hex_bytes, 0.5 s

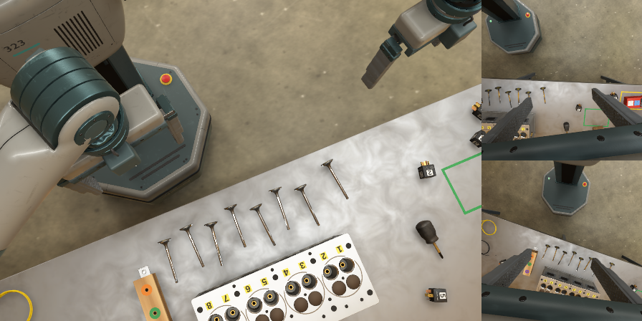R -153 622 132, 0 100 0, 83 0 55, 128. L 271 672 316, 0 100 0, 83 0 55, 128. Base. Camera 1872, 0 98 21, 100 0 0

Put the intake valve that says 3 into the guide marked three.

7F18198078007FE8000007F581B8108007FE8000007FC7FB800
